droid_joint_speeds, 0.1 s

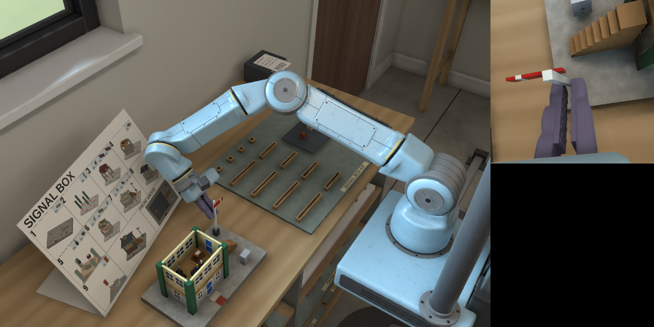R joints -5 67 47 69 -51 114 10, 501 291 96, -71 0 -70, 0 100 0, 5. Torso joints 543. Base. Camera -74 943 1062, 43 -60 -68, -82 -58 0

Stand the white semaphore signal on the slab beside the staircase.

[0.00, 0.00, 0.00, 0.00, 0.00, 0.00, 0.00, 0.74, 0.000, 0.000, 0.000, 0.00]
